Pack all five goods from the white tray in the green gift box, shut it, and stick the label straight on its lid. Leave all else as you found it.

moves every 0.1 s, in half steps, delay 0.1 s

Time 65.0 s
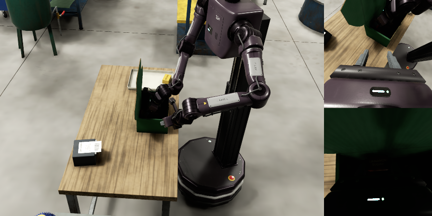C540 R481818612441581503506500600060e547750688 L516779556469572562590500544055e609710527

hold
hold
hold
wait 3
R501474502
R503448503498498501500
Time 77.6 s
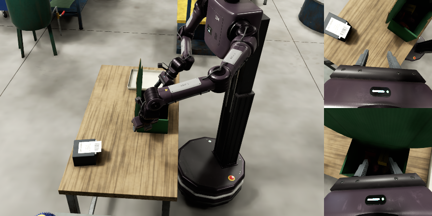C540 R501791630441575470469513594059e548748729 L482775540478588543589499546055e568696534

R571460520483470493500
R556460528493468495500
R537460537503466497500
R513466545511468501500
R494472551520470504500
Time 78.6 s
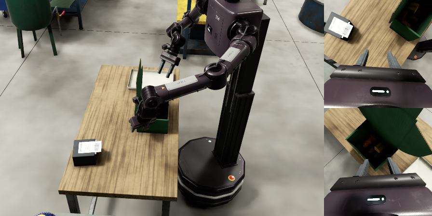C540 R510773651463583458425500566055e556734754 L481775539478588542589500546055e564694536

R487488527515488502500e453498483
R492494515e467496489
R497498505503500500500e485500495
R501498502501500502500
hold
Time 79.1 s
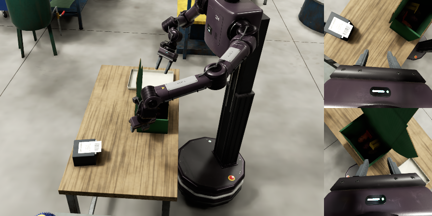C540 R508771656464586463420493560055e548734752 L481775539478588542589500546055e564694536

hold
L503498503
R501502502 L502498506
L502496506
hold
hold
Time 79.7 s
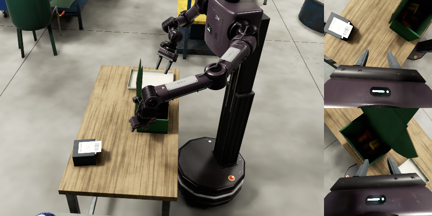C540 R508771656464586463420492560055e548733752 L481775539478588542589500546055e564694536

hold
B498503496
B491511484
B483523467
B475535451
B470543440
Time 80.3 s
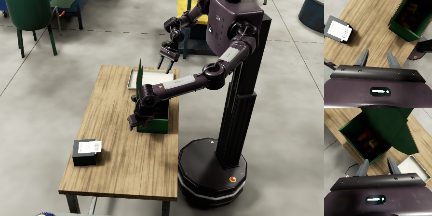C540 R511772658463586465423493564055e558733751 L479775543480588542591500542055e563694535

R509496492 B467547435
L506500498 B467547435
B470543439
B475536449
B482526463
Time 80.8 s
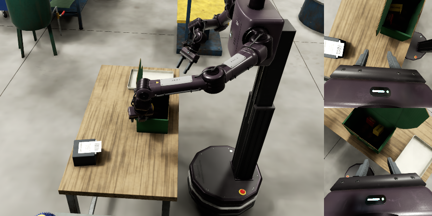C540 R539771659455586475440492580055e604734740 L481774555490588546598501519055e559694529

B490514480
hold
hold
hold
hold
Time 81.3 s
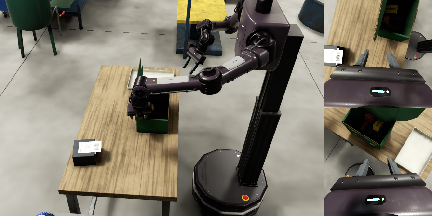C540 R545771659453586478446492584055e617733735 L480775560494588547599500512055e556694528

hold
hold
hold
hold
hold
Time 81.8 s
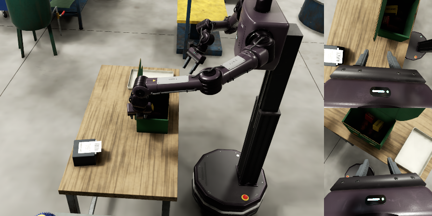C540 R546771659453586478446492584055e617734735 L480775559494588547599500512055e557694527

hold
R482500510502492499500e478488508
R460502519502484496500e458472518
R436504530503476495500e440458526
R420504536505470493500e429450525
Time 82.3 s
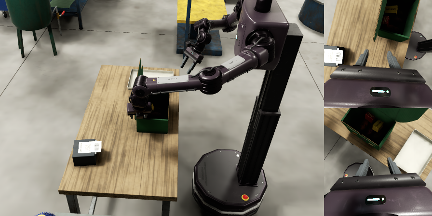C540 R541771661456587476441492581055e613731737 L480775560494588547599500512055e557694528

R411504541505466493500e425452515
R409504542503466492500e425460502
R411502541503466492500e421460492
R411502541505466493500e416454486
R411504541505466493500e411448477
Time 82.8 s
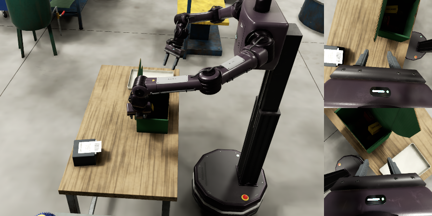C540 R517773671471590468419495559055e593718740 L480775560494588547599500512055e557694527

R409504542505466493500e407446464
R411502541505466493500e404438451
R419502538505470493500e408436440
R437498534505476496500e425448438
R456498525504484499500e443460444
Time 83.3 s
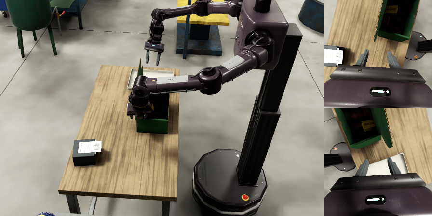C540 R492775681489593465405500530055e570702729 L480775560494588547599500512055e557694527

R481498514503492500500e466476464
R497496505
hold
hold
hold
